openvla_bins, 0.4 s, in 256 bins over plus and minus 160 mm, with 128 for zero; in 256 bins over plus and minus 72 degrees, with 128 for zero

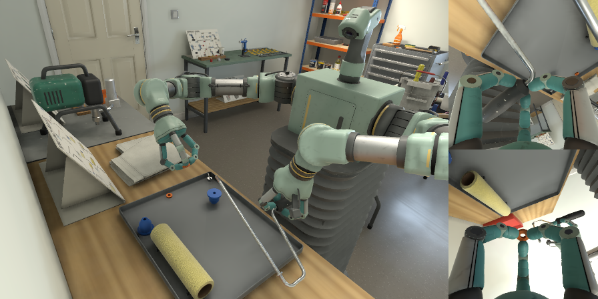R -104 47 773, 45 89 -11, 84 -46 -28, 16, tips 0 -17 132, 13 8 132, -14 8 132. L 136 149 722, -23 68 70, -91 10 -39, 22, tips 0 17 128, 21 -9 132, -17 -6 131. Base. Camera 654, 6 -86 -50

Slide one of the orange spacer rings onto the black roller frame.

164 134 99 118 142 120 2 128 128 128 128 128 128 128 128 128 128 128 128 128 128 128 14 128 129 129 128 128 128 128 128 128 128 128 128
